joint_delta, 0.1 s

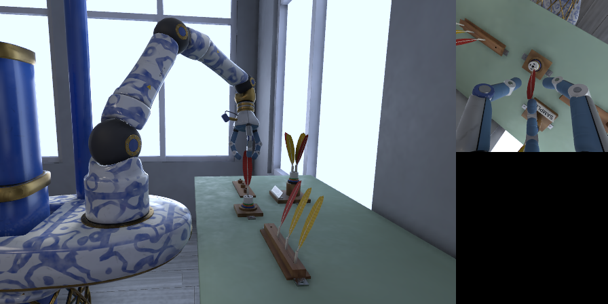R joints -57 31 -18 87 -6 77 -47, 419 266 184, -1 -34 -94, 1 94 -34, 42, tips 0 -29 147, 25 15 147, -25 14 147. Torso joints 496. Base. Camera 225 -685 345, 13 98 -16, 99 -13 2

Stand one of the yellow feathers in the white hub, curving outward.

R500494501467501541506501t500500500i500500500m500500500 B500500500
